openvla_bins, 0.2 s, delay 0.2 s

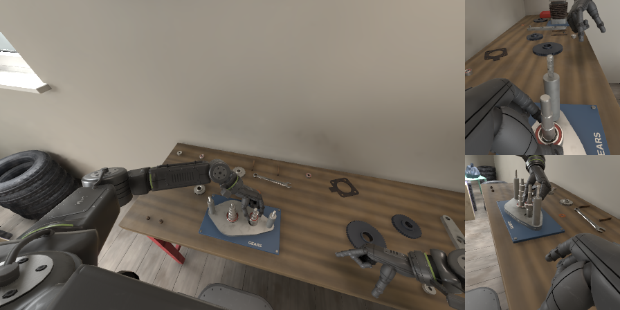R 324 308 424, -48 79 38, -53 -61 58, 60, tips 13 -10 103, 12 89 104, 5 37 62, -8 34 55, -18 33 50. L 75 206 551, 13 97 21, -98 16 -15, 18, tips 13 -17 105, 12 -58 105, 5 -38 52, -8 -36 47, -18 -35 43. Base. Camera 1428, 0 -69 -72

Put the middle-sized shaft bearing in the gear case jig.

128 128 128 128 128 128 190 128 128 128 128 128 128 128 128 128 128 128 128 128 128 128 128 128 128 128 128 128 8 128 128 128 128 128 128 128 128 128 128 128 128 128 128 128 128 128 128
